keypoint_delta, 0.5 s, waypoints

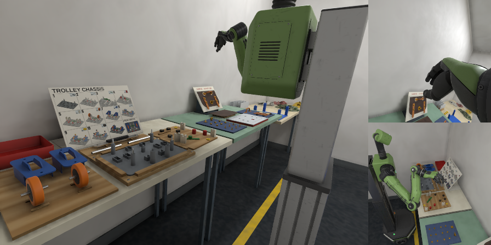R 189 -132 1258, -23 69 69, -3 -71 70, 22, tips 15 28 125, 24 65 126, 6 65 125, -10 40 66. Base. Camera 383, 2 26 97, 100 -6 0

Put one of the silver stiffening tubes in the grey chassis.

R499500499500503498499497504t500500500i500500500m500500500r500500500 B500500672
